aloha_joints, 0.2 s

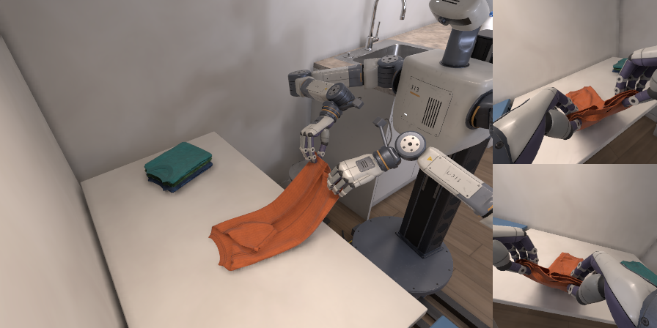R joints 77 41 -73 129 37 -76 94, 519 -28 980, 23 42 -88, 97 -2 25, 1, tips 16 38 124, 21 55 125, 4 54 125, -13 51 122, -28 52 110. L joints 63 49 -59 129 40 -70 79, 527 84 966, 21 -43 -88, -97 2 -24, 0, tips 15 -42 123, 20 -57 125, 4 -57 125, -13 -53 122, -28 -55 110. Torso joints 606. Base. Camera 995 637 1567, -27 -76 -59, -92 39 -8
[1.094, 0.859, -1.030, 2.258, 0.702, -1.217, 1.386, 0.00, 0.015, -0.042, 0.123, 0.020, -0.057, 0.125, 0.004, -0.057, 0.125, -0.013, -0.053, 0.122, -0.028, -0.055, 0.110, 1.343, 0.711, -1.281, 2.250, 0.641, -1.324, 1.643, 0.01, 0.016, 0.038, 0.124, 0.021, 0.055, 0.125, 0.004, 0.054, 0.125, -0.013, 0.051, 0.122, -0.028, 0.052, 0.110, 0.606, 0.000, 0.000, 0.000]

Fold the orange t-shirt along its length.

[1.162, 0.836, -1.004, 2.217, 0.839, -1.280, 1.356, 0.00, 0.017, -0.054, 0.118, 0.020, -0.048, 0.122, 0.004, -0.054, 0.124, -0.013, -0.053, 0.121, -0.028, -0.054, 0.110, 1.392, 0.697, -1.237, 2.204, 0.789, -1.350, 1.607, 0.00, 0.017, 0.054, 0.118, 0.020, 0.046, 0.122, 0.005, 0.050, 0.124, -0.013, 0.050, 0.122, -0.028, 0.052, 0.110, 0.606, 0.000, 0.000, 0.001]
